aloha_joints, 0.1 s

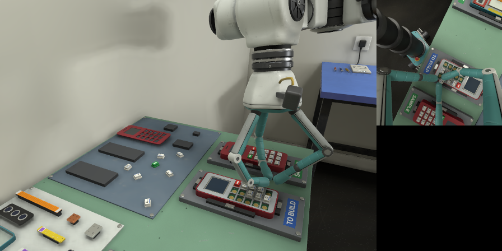R joints 86 18 -92 114 -89 82 -106, 289 87 820, -21 11 -97, 92 37 -16, 11, tips 0 -10 167, 11 6 168, -12 6 168. Torso joints 276. Base. Camera 117 402 1105, 70 -57 -43, -63 -78 -1
[1.499, 0.315, -1.599, 1.996, -1.555, 1.438, -1.842, 0.06, 0.000, -0.010, 0.167, 0.011, 0.006, 0.168, -0.012, 0.006, 0.168, 0.276, 0.000, 0.000, 0.000]

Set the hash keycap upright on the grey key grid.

[1.487, 0.312, -1.604, 2.008, -1.563, 1.430, -1.895, 0.04, 0.000, -0.011, 0.166, 0.008, 0.005, 0.167, -0.009, 0.005, 0.167, 0.276, 0.000, 0.000, 0.000]
